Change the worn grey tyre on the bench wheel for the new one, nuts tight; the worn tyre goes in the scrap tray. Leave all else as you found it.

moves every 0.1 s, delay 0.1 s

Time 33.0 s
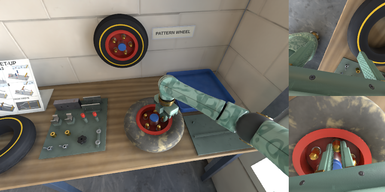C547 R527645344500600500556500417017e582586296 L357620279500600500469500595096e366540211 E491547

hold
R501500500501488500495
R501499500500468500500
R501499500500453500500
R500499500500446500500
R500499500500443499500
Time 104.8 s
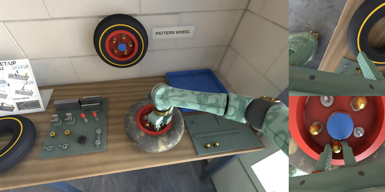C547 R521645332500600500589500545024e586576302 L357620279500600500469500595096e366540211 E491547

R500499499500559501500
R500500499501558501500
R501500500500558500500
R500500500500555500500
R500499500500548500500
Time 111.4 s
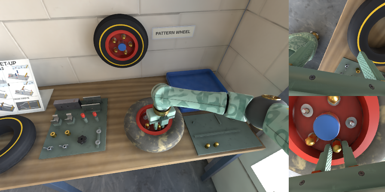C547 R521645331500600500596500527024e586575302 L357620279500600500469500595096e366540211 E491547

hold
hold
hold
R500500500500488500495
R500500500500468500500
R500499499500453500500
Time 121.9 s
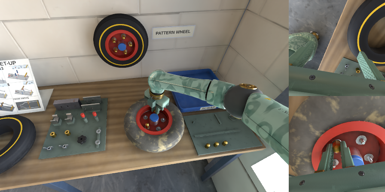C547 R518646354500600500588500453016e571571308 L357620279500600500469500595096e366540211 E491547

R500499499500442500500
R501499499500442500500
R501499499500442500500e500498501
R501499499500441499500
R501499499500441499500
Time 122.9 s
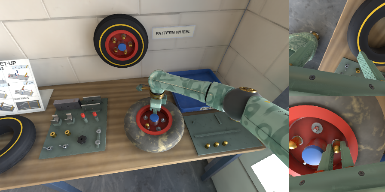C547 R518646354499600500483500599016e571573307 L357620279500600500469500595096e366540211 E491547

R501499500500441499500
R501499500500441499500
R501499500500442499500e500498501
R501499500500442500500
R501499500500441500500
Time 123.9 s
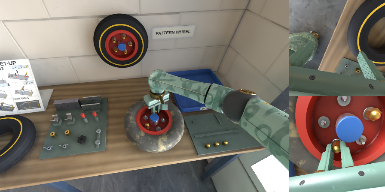C547 R518646354500600500424500435016e571574306 L357620279500600500469500595096e366540211 E491547

R501499500500477500500
hold
hold
hold
R500499500500501500510
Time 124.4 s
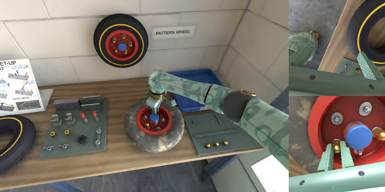C547 R518646354500600500446500416016e571574306 L357620279500600500469500595096e366540211 E491547

R500499500500500500507
R500500500500500500500
hold
R500500499500512500500e500496502
R500500499500532500500
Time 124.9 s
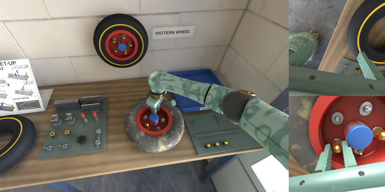C547 R518646354500600500443500418023e570574307 L357620279500600500469500595096e366540211 E491547

R501499500500547500500
R500499500500554500500
R500499500500557500500
R500500499500559500500
R500500499501559500500
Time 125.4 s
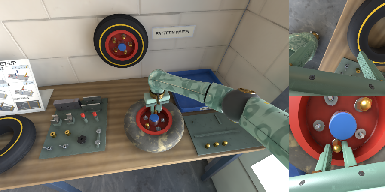C547 R518646354500600499400500509023e570573307 L357620279500600500469500595096e366540211 E491547

R500499500501559500500
R501499500500558500500
R500500500500558500500e500496502
R500500500500559500500
R500499500500559500500
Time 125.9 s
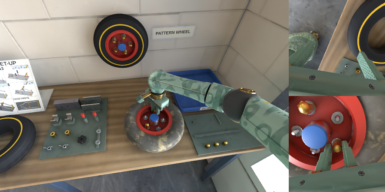C547 R518646354500600500455500589023e570572307 L357620279500600500469500595096e366540211 E491547

R501500499500559500500
R501500499500558501500
R500500499500558501500
R500499500500559500500
R500499500500559500500e499495502
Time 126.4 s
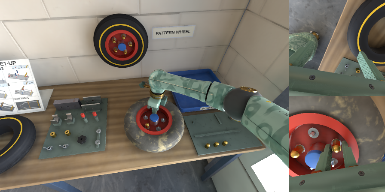C547 R518646354500600500569500572023e571572307 L357620279500600500469500595096e366540211 E491547

R500500500500558500500
R500499500500558500500
R500499499500559500500
R500499500501559500500
R500500500501559501500
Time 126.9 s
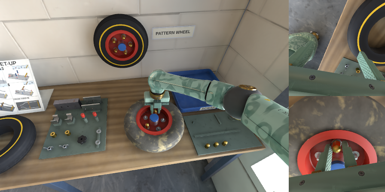C547 R518646354500600500598500480023e571571308 L357620279500600500469500595096e366540211 E491547

R500500499500556501500
R501500499500553500500
R500499500500539500500e500496502
R500499500500518500500
R500500500500504500489
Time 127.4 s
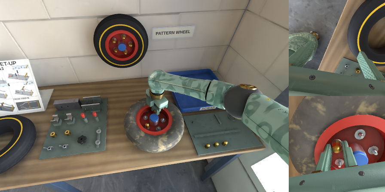C547 R518646354500600500545500411023e571570308 L357620279500600500469500595096e366540211 E491547

hold
hold
hold
R500499500500489500495
R500499500500469500500
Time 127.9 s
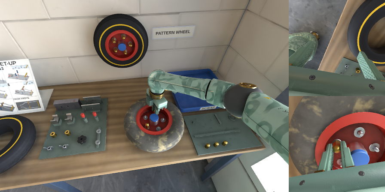C547 R518646354500600500557500418017e571570308 L357620279500600500469500595096e366540211 E491547

R500499500500453500500
R500499500500445500500
R500499499500442500500
R500499499500442500500
R501499499500442500500
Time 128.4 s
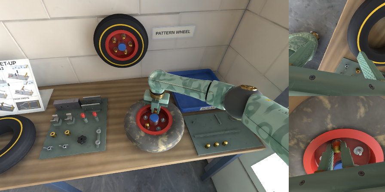C547 R518646354499600500600500509017e571571307 L357620279500600500469500595096e366540211 E491547

R501499499500441500500
R501499499500441499500e499498501
R501499499500442499500
R501499499500441499500
R501499499500441499500
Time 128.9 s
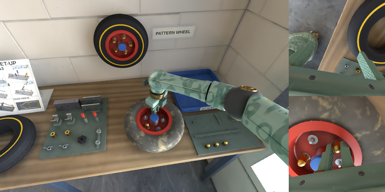C547 R518646354499600500535500594017e571572307 L357620279500600500469500595096e366540211 E491547

R501499499500442499500
R501499500500442499500
R502499500500441499500
R502499500500441499500
R502499500500441499500
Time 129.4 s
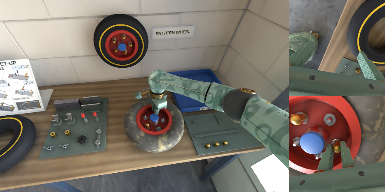C547 R518646354499600499439500580017e571573307 L357620279500600500469500595096e366540211 E491547

R501499500500442499500
R501499500500442499500e500498501
R501499500500441500500
R501499500500441500500
R501499500500441500500
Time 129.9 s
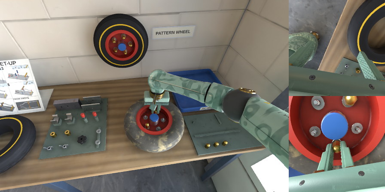C547 R518645354500600500402500480017e571573307 L357620279500600500469500595096e366540211 E491547

R501499500500444500500
R501499500500447500500
R501499500500461500500
R501499500500482500500
hold
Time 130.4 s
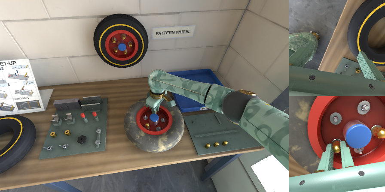C547 R518645354500600500445500417017e571574306 L357620279500600500469500595096e366540211 E491547

hold
R501499500500500500510
R501499500500500500507
R500499500500504500500
R500500500500521500500
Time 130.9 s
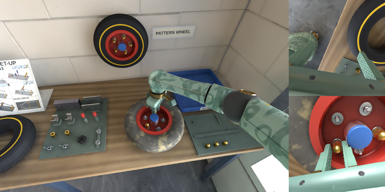C547 R518645354500600500443500418023e571574306 L357620279500600500469500595096e366540211 E491547

R500500499500540500500e500496502
R501500499500552500500
R500499500500557500500
R500499500500559500500
R500499500500558500500
